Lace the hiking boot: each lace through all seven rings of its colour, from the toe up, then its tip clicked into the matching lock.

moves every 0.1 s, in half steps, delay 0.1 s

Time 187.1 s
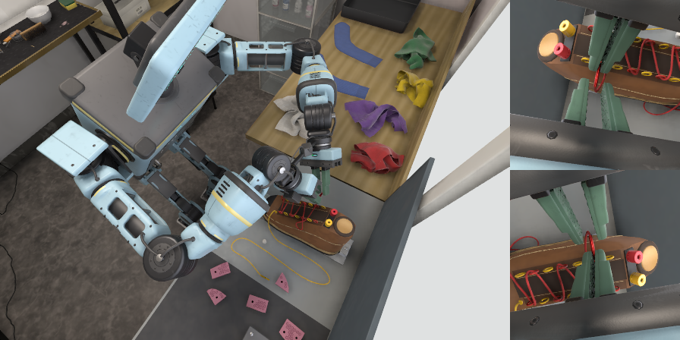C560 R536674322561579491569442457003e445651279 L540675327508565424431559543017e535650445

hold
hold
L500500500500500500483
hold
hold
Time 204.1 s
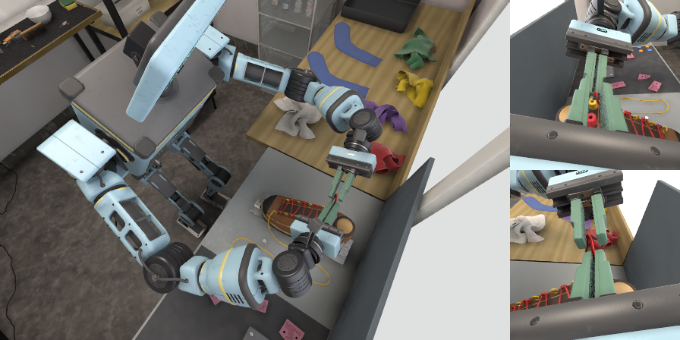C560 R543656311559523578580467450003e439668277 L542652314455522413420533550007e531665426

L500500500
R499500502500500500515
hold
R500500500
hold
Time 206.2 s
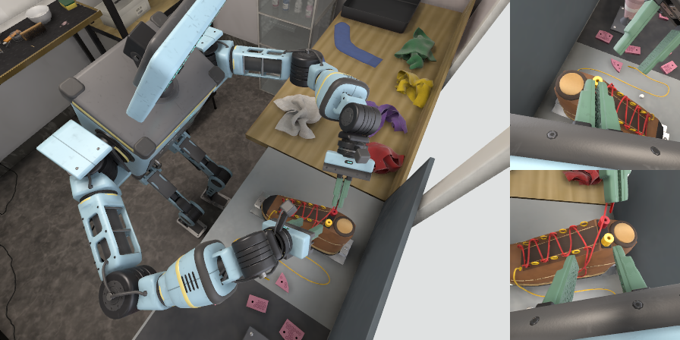C560 R528662300565561546576456452045e422658262 L544657311482567428405507531003e532641421

L503514495527484500500
L502512496518490500500
L501508498509494500500
L500504500504498500500
hold
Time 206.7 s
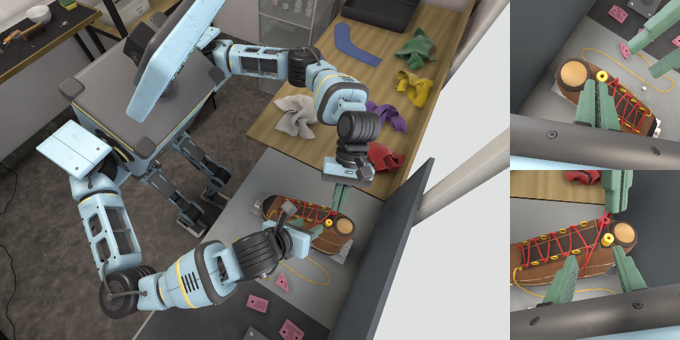C560 R528662300564561546576456452045e422658262 L544660310489580442402501520003e529634414

hold
L500502500
L499506502
L499510502
L500514500
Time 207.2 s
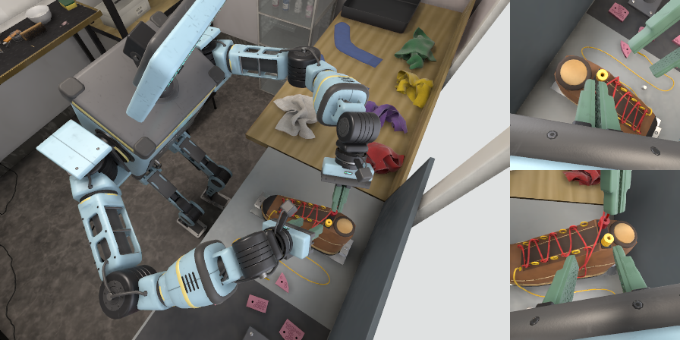C560 R528662300564561546576456452045e422658262 L544661310489581442402501520003e529635414

L500516500
L500518500
L499518502
L500518500
L499516502
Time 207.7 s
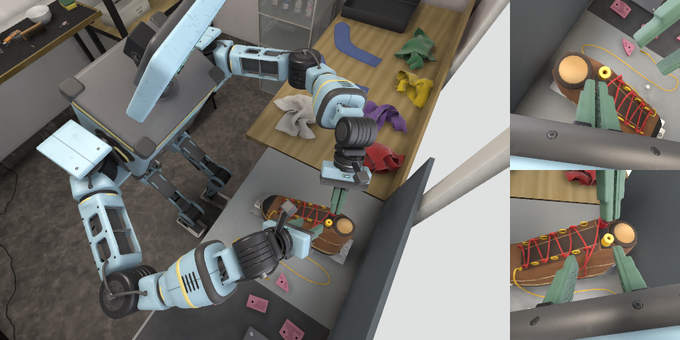C560 R528662300564561546576456452045e422658263 L544665310489581442402501520003e529637414

L500522500
L500526500
hold
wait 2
L499518502
L499512502
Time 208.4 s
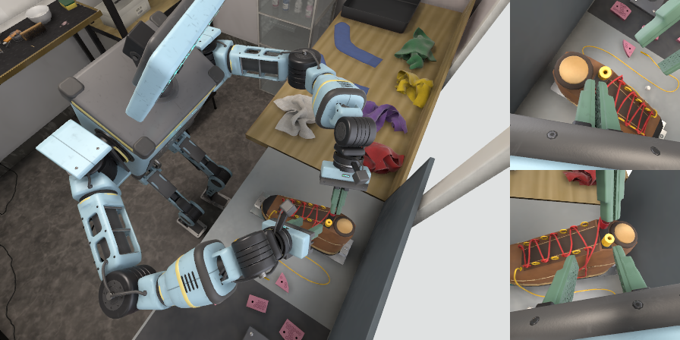C560 R528661301564561546576456452045e422658262 L544665310489580441402502520003e530638415

L499510502
L499506502
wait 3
L499504502
hold
L499502502
L499500502
hold
hold
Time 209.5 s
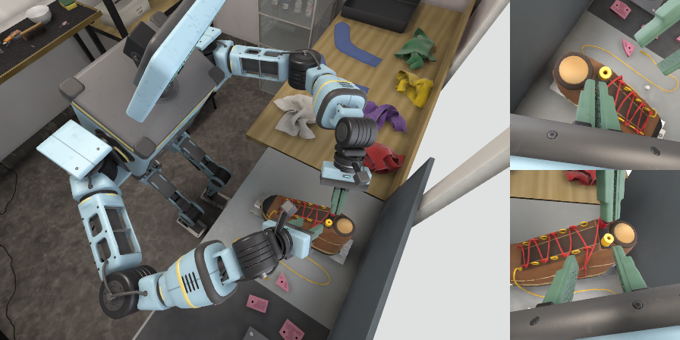C560 R528662300564561546576456452045e422658263 L545665310489580442402501520003e530638414

L499500502500500500514
hold
hold
hold
R496500498 L499496502
R490500493499502502500 L501490507
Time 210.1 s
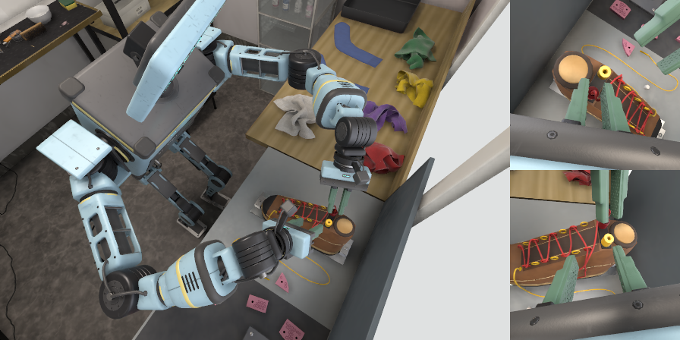C560 R528662300564561546576456452045e422658263 L544665310489580442402501520017e530638415

R479500485500508504505 L504480515
R466500474502516510500 L505470525
R452500462504522513500 L506466528e505476525
R439500451504528518500 L508474529e505480521
R430500444505530521500 L505488530499502497500
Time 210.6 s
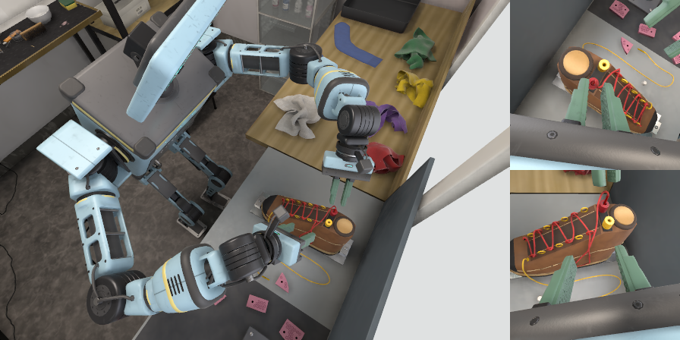C560 R520662295565565540573462443050e415657259 L546660315489580442402501520017e531634419

R423500439505532521500 L500506531497504492500
R428506443505532521500 L492526538496510487500
R437508452503530520500e448482487 L479538550490514479500
R451514464503530520500e460482491 L471548557487516473500
R465520476505532521500 L465550556488518471500
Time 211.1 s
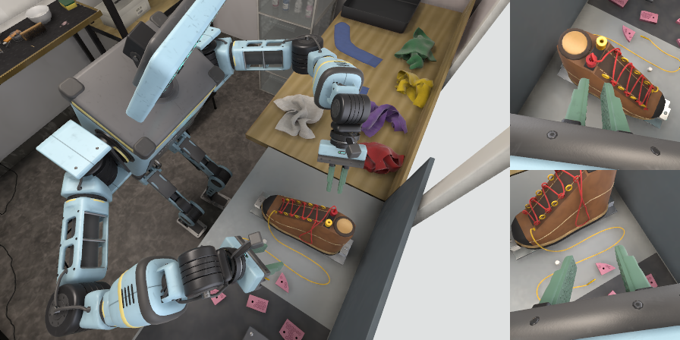C560 R501663280561575525559478422050e398652254 L544663325493579439404512526017e534637433

R477526484505532521500 L461550550488518471500
R488532494503530520500 L459552542488518471500
R494540499503532520500 L453554539486520470500e493526566
R498544504503532520500 L450552533486520470500
R498550504505530521500 L452544527488518474500
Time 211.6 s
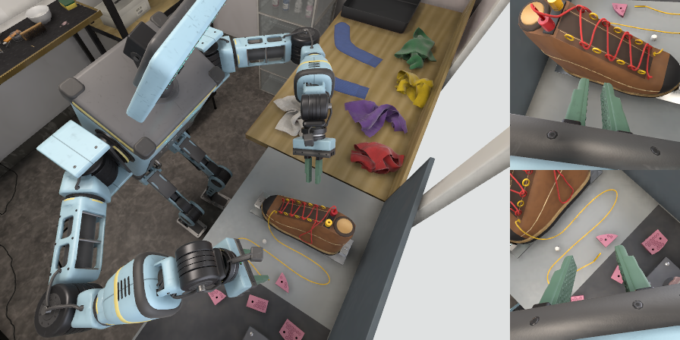C560 R495670277551585512536492407050e397651253 L533677338504571429418542538017e534645454

R499558502505530521500 L460538522490514479500
R499562502503532520500 L474526516494510486500
R499564502503532520500 L487514509
R499562502503532520500 L496504503499502497500
R499558502503532520500e525512508
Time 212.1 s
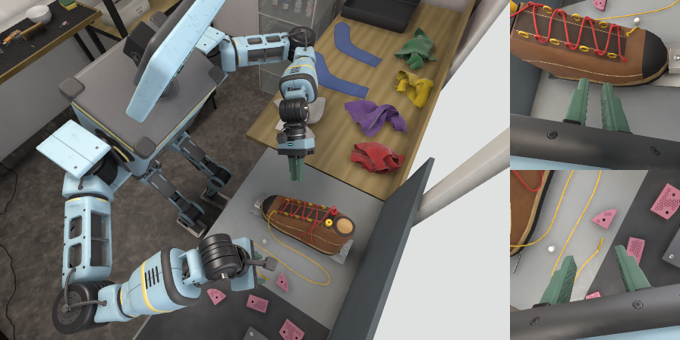C560 R495686277536593504508501400050e403654255 L524685344507564423431558543017e532651462

R498550504503530520500e527508509
R500544504506530519500e530508511
R499540502505532521500
R499534502503532520500
R501526503504530518500
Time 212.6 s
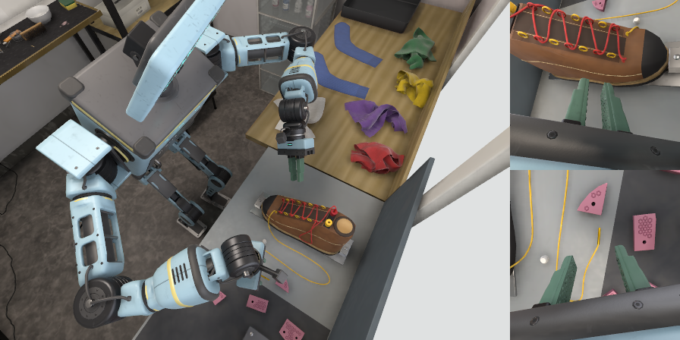C560 R495700278518598501478505403050e412657258 L524686344507564423431559543017e532651462

R501520503504528518500
R501514503504524515500
R501508503502518510500
R500504500501510507500
hold
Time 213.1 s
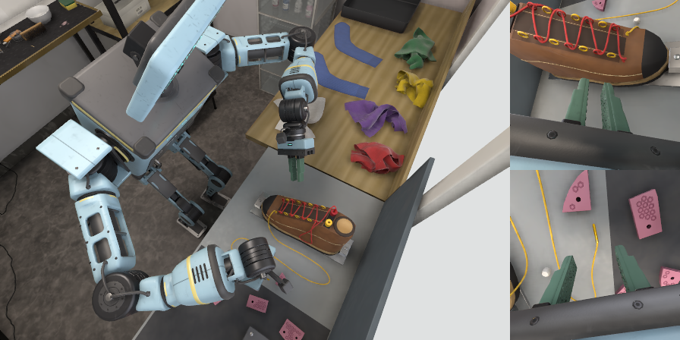C560 R495705279503600502454503411050e419659261 L524686344507564423431559543017e532651462

hold
hold
R499508497
R500518496500500500466
R500528496
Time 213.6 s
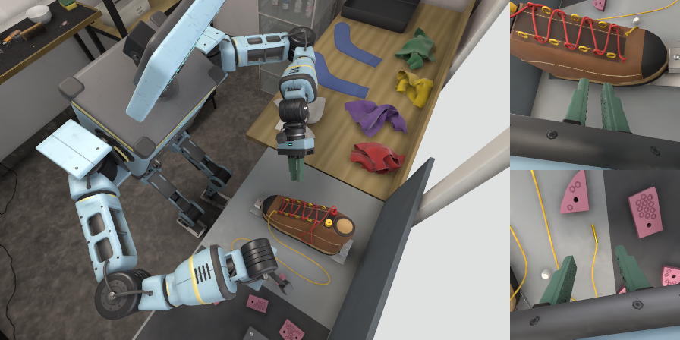C560 R495707279502600502453503412050e419659261 L524686344507564423431559543017e532651462

R502534496
R501534498
R500530500
R502526501
R502524501
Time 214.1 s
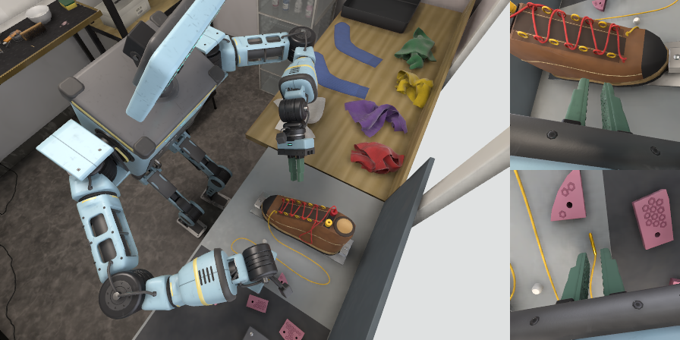C560 R495715278502600502453503412016e419663262 L524686344507564423431559543017e532651462

R500518500
R500512500
hold
hold
R500504500500500500484
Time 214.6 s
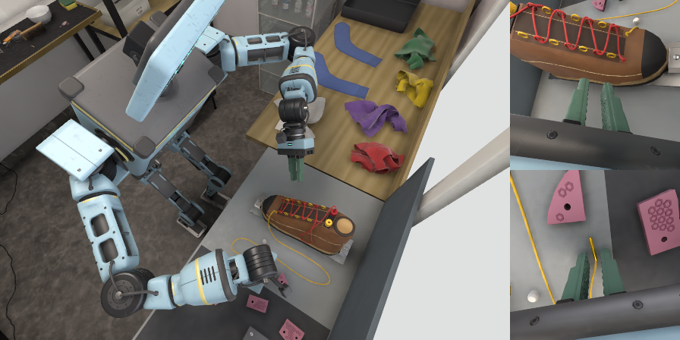C560 R495718278502600502453502412016e419665262 L524685344507564423431559543017e532651462

hold
hold
hold
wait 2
R499494502e497492496
R499482502e500484496
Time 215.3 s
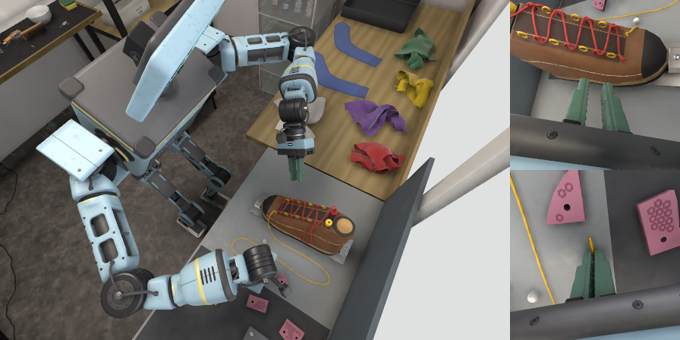C560 R495718278502600502453502412003e419665262 L524686344507564423431559543017e532651462

R501458498500498500500
R501440498498494499500
R501430498492486498500
R500430500488476496500
R500428500487470495500
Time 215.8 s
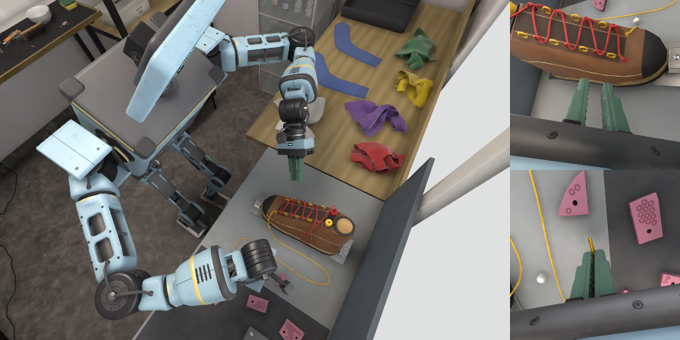C560 R495706278503600499458501409003e419659261 L524685344507564423431559543017e532651462

R500430500486468497500
R501442507486468497500
R504456515486468497500
R506474523484468496500e508476502
R506490532485468495500
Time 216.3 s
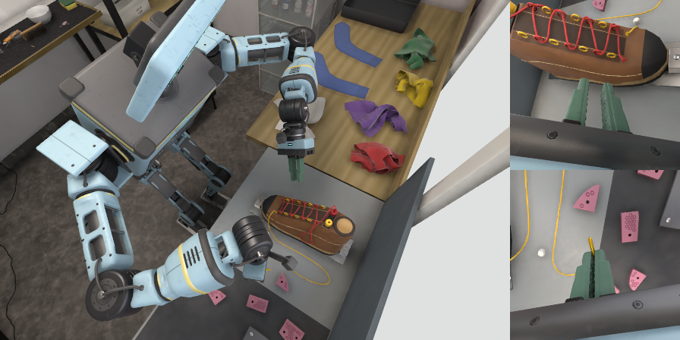C560 R495690279508599489483490402003e420651261 L524686344507564423431559543017e532651462

R507498539485468495500
R511500546487468495500
R512500556487468495500
R512500564485466495500
R515500573484466496500
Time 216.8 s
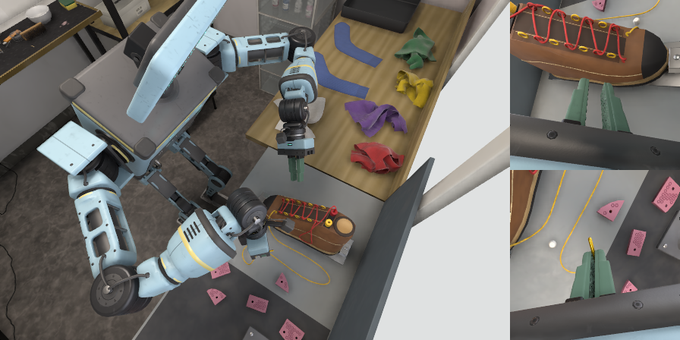C560 R498688289518596478513476404003e424648262 L524685344507564423431559543017e532651462

R517500578486468497500
R517500578487468495500 L498504495497500501500
R515500573485468495500e539488529 L494510490496502503500
R514500565485468495500 L487518482494506504500
R514500561485468495500 L483526476490508506500
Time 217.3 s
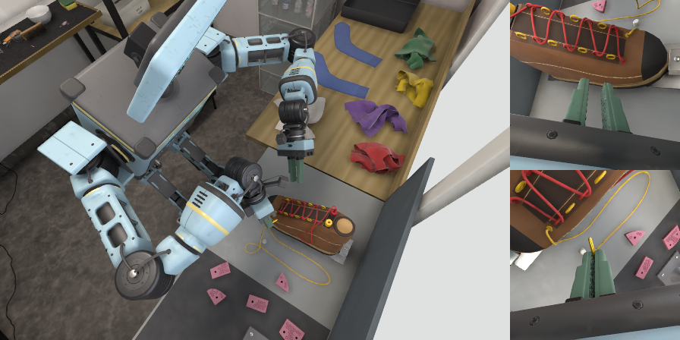C560 R502688312531591471542460419003e435647270 L524686343506563422431559542017e532652462

R511504553487468495500 L482530473490508506500
R511506544487468495500 L482528473490508506500
R509510536485468495500 L484522474491508504500
R508514529484468496500 L491518478
R512514517488474496500 L496510487497502501500
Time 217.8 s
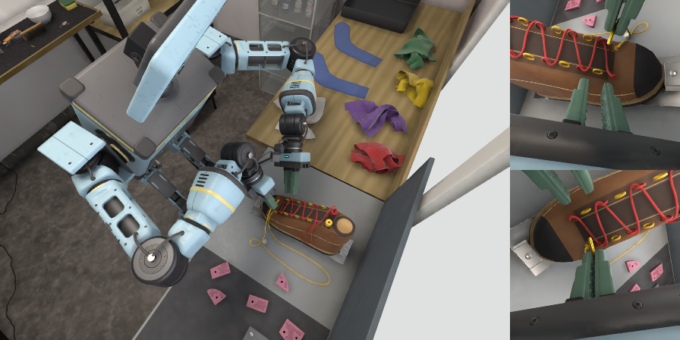C560 R505690325544584470561447442003e442646276 L519694336497556417431559542017e533659457

R514512507492480498500 L497504492
R517512497 L499502497
R521510490498496499500
R520508488
R520508488
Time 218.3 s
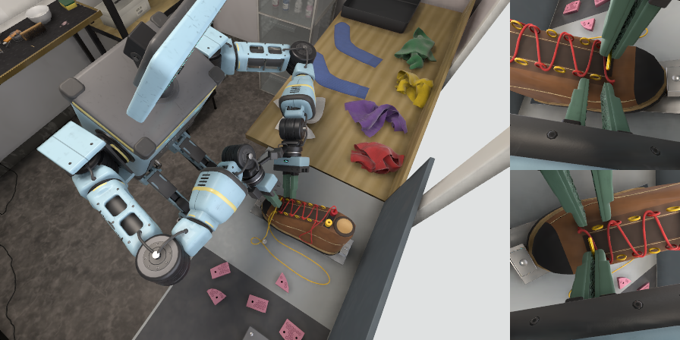C560 R509693327550581471568442455003e443647276 L519695334496555417431559542017e533661455

R515506492
R509504496
hold
hold
hold
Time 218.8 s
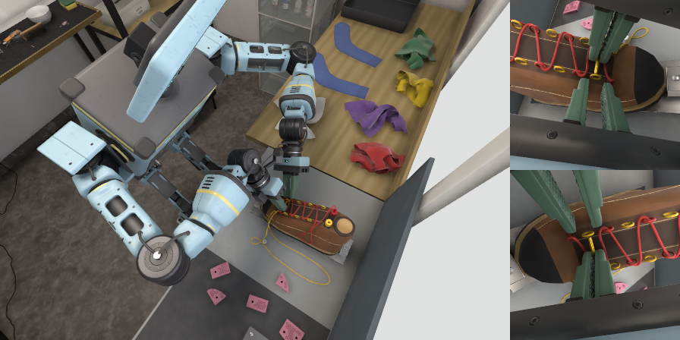C560 R513694325551581471568442456003e443648276 L519695334496555417431559542017e533661456

R500502500 L501500498
L499500497e502492496
R502502501501498503500 L498498495
L500498496500498500500
R504500506500500500500
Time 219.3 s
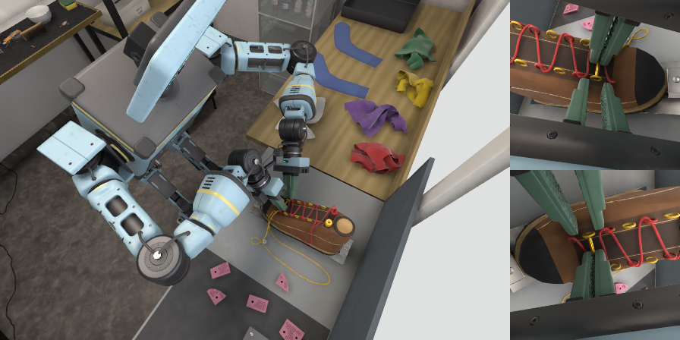C560 R513695325550582472569442456003e443648276 L519695333496555417431559542017e533660455

R508500511e512492513
R509500513
R508500515 L498500499
R507500513
R505498507
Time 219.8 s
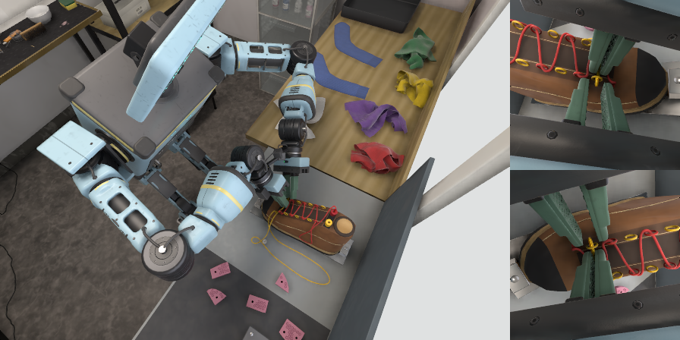C560 R515695328550582472569442456003e445647279 L519695333497555417431559542017e533660455

hold
R500500500
L498500499500502500483
hold
hold
hold
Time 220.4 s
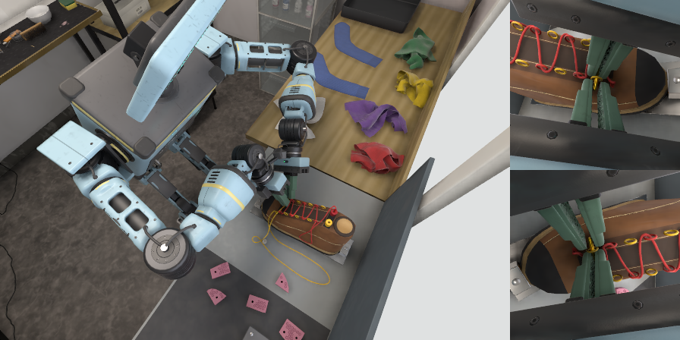C560 R516695329550582472569442456003e446647280 L519695333496555417431559542009e533660455

R500500500500500500515
hold
hold
hold
L502500501
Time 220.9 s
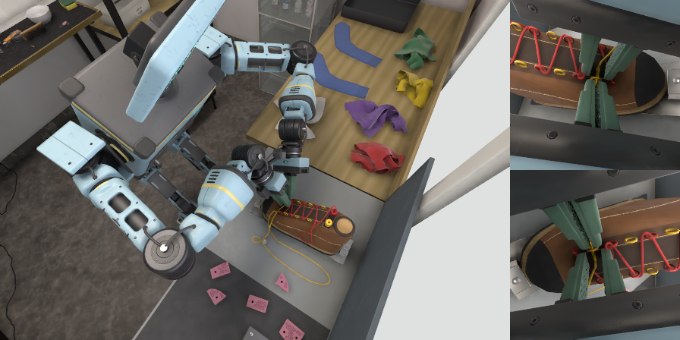C560 R515695328550582471569442456018e446647280 L518695333496555417431559542003e533660455

R502500501 L504500504
R502498501 L506500510
R499496502 L512498517
R498492504 L516498526
R493486505 L523494534503498499500
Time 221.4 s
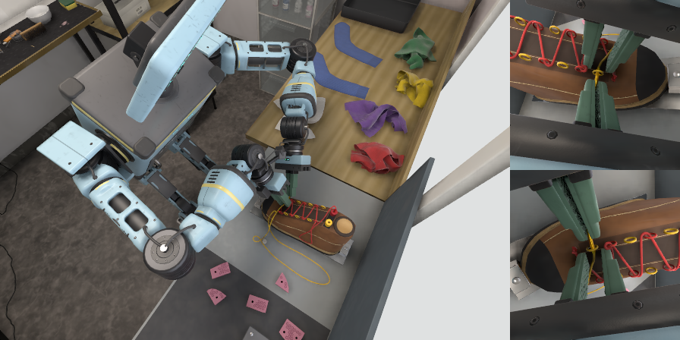C560 R515694329550582471569442456018e446647280 L520694336496555417431559542003e533659457

R487480507 L528486541503496499500
R486480502504498497500 L539476556505496498500
R486482493507494495500 L549470567507496495500
R487486482511490492500 L552464574507494495500
R488492471515486492500 L554462575509492496500
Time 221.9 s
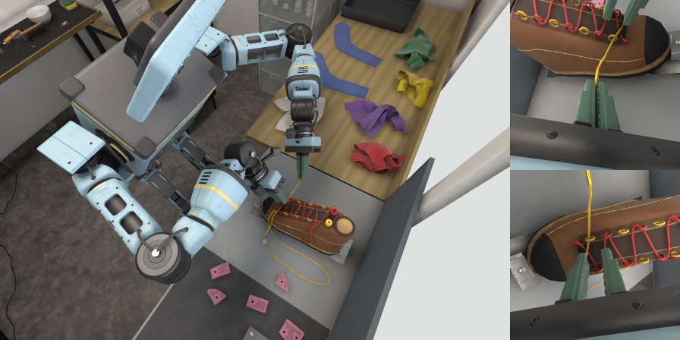C560 R512689328554581476568442456018e443645277 L530689350501558419431559542003e530653470

R488494462522482488500 L558462576509494496500
R486494457525480486500 L558462576509494496500
R487496455525480486500 L556464575509494496500e471478553
R488496458525478486500 L554464570507494495500e473480545
R488494458523478485500 L544472556506494496500e478488534
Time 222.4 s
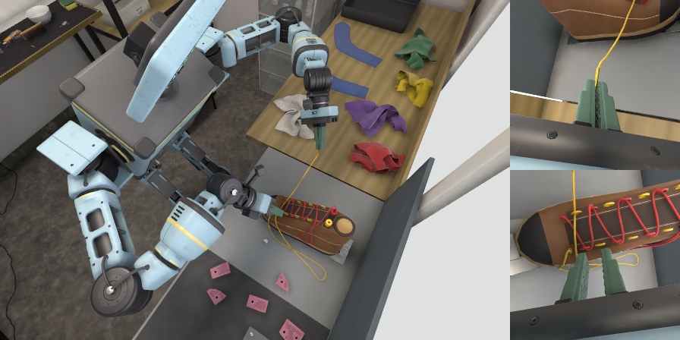C560 R508687317565576503569442456018e422651262 L546678371508564424431559543003e522647486

R487494460522480487500 L529480539
R489494465520484488500 L510492512503498499500
R492496471516486490500 L493504483
R496498482512490495500 L472514454
R499498488506496496500 L457522434
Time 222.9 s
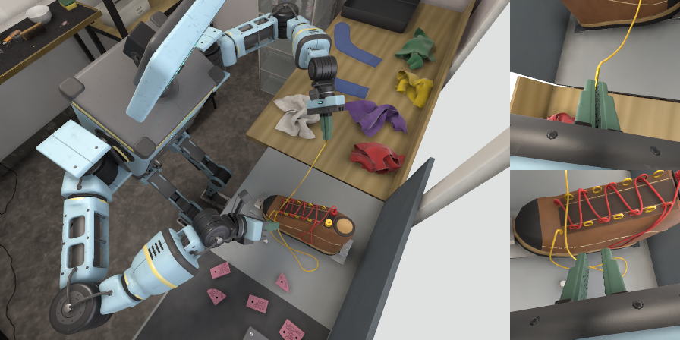C560 R506685308572565526569441457018e401655254 L549675375511566426431559542003e520645490

R500500496504498497500 L449528420
L445530414e537502427
R500500500 L444528411e536502420
L442526410e534508412
L440522411e529512407
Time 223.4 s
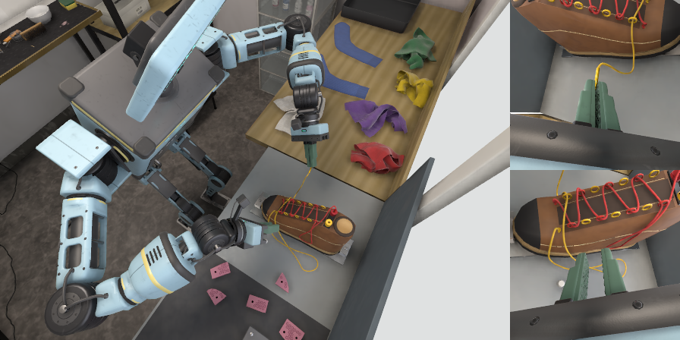C560 R505685307572563529568441456018e398655254 L537682355511566426431559542003e529646472

R501500503 L441514412
R504502506 L442510410
R507504508 L444506411
R512506511 L446504417e503504401
R513506513 L451504424
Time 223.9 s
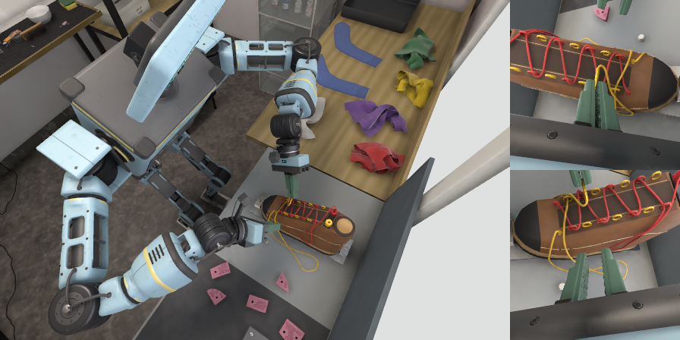C560 R507686308572563529568441456018e400656254 L519686328511566426431559542003e535650445

R513506513 L464502443
R512506513 L476502463
R509504509 L489500481500500500500
R506502505 L495500493
Re503490499 L500500500
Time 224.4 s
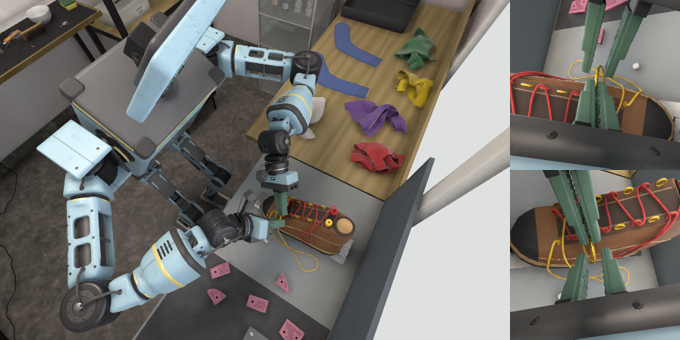C560 R510687311572563529568441456018e404657255 L512687316511566426431559542003e534651429

hold
hold
hold
R500500500500500500482
L500500500
hold
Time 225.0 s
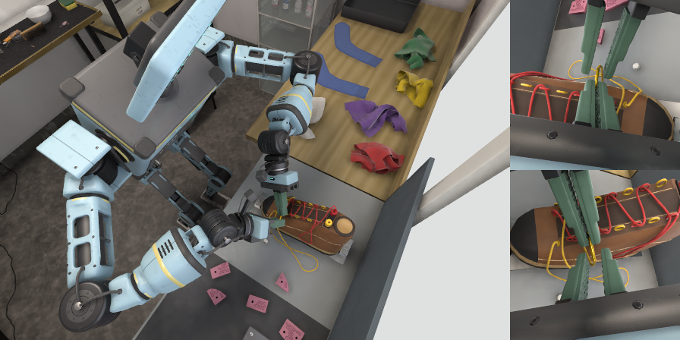C560 R510687311572563529568442456010e404656255 L512687317511566426431559542003e534651429

R500500500
L500500500500500500515
hold
hold
hold
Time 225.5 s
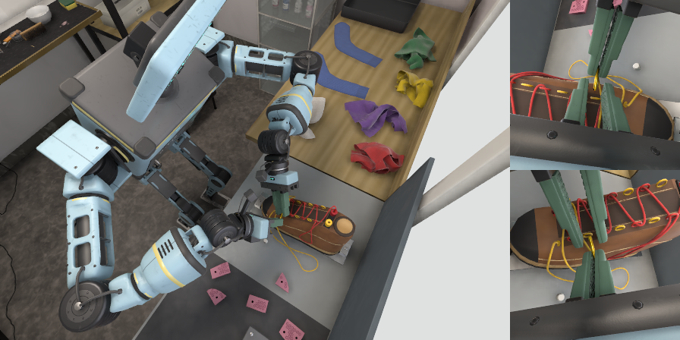C560 R510687311572563529568441456003e404656255 L512687317511566426431559542018e534651429

hold
L501500503504496497500
L504502506509492496500
R500504500 L505502512515488492500
R502508501 L507504517522484488500
R504512500498500499500 L506504519523480485500
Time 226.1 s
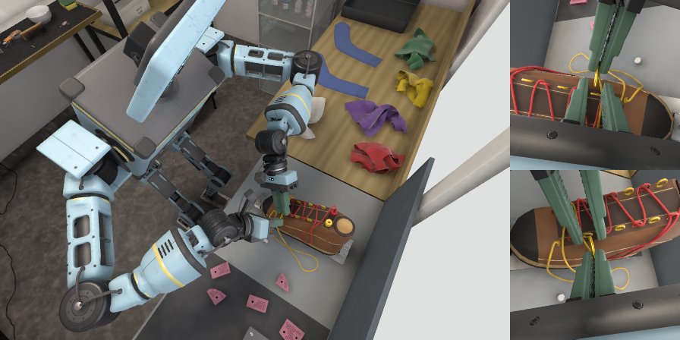C560 R510687311572563529568441456003e404656255 L512687318518570431431559542018e533649426

R507514499 L509504518523480485500
R507516499 L509504513520484488500
R506514501 L508506511516488490500
R506510501498502499500 L507510504
R504506500 L508514497503498499500e498498495
